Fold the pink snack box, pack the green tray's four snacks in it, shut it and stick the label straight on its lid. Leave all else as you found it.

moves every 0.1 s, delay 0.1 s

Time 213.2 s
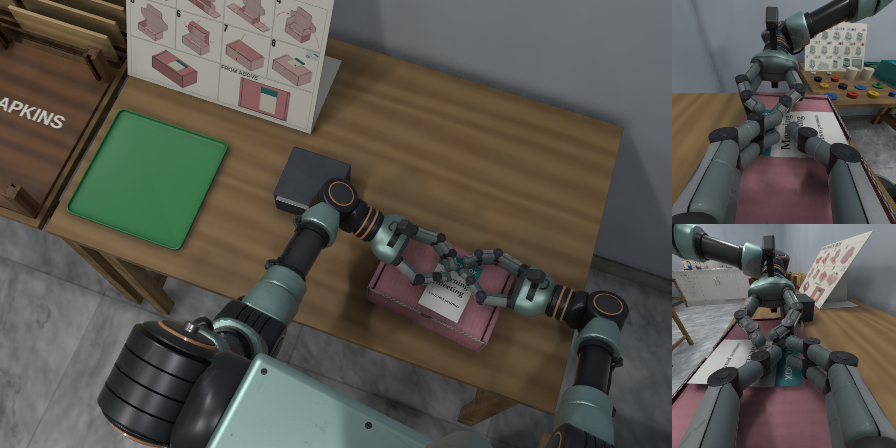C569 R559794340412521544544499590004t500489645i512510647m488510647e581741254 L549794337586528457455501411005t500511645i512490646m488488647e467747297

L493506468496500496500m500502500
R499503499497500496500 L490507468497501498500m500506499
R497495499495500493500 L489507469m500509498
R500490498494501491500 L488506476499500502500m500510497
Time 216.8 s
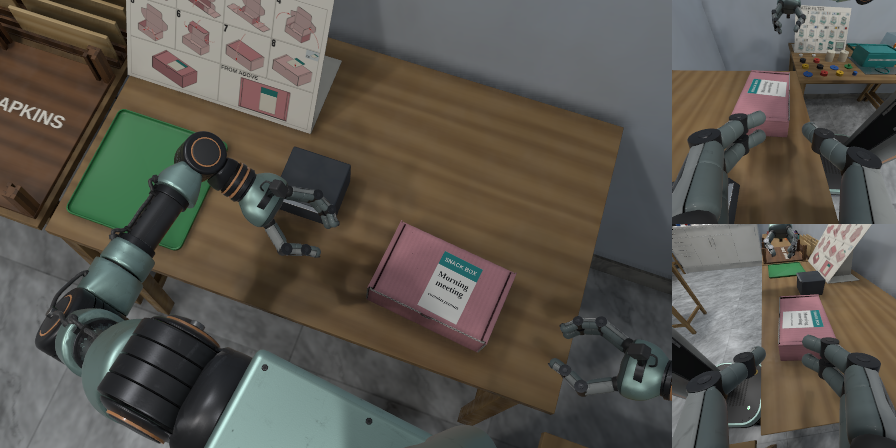C569 R590770300421547539544500590040t500471646i512528647m488528647e601740206 L494770348579547461456500410040t500529645i512472647m488472646e414733299

L499499498
R499500498 L498499497
L499499497
hold
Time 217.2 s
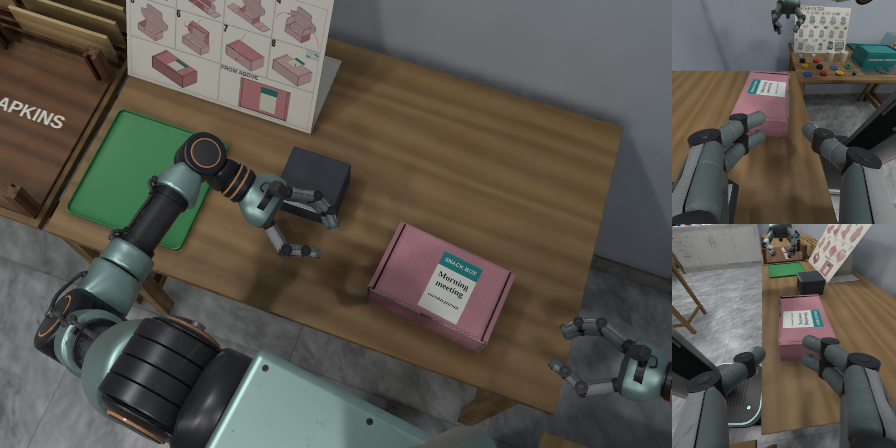C569 R590770300421547539544500590040t500471646i512528647m488528647e601740205 L493770347579547461456500410040t500529645i512472647m488472646e414733298

L500499498
R500499499
hold
hold
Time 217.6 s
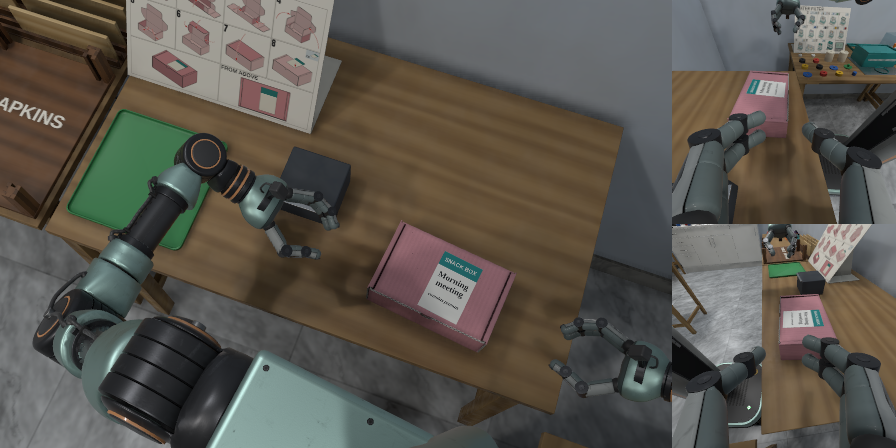C569 R590770300421547539544500590040t500471646i512528647m488528647e601740205 L494770347579547461456500410040t500529645i512472647m488472646e413732298

hold
hold
hold
hold
